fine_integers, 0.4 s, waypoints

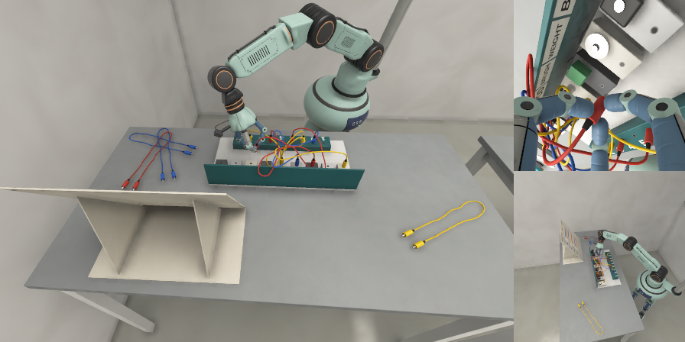R 102 -620 114, 38 21 -90, -82 53 -22, 13, tips 0 -15 132, 13 7 141, -12 8 132. Base. Camera 644 -931 688, -58 34 -74, 52 85 -2
10236,-61987,11412,-13351,23383,-144,1335,0,-1500,13212,1348,660,14071,-1173,766,13206,0,0,0

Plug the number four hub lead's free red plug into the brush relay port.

11279,-60870,8449,-13210,23475,-55,33,0,-1023,12918,1065,428,13926,-687,124,12752,4,-5,0
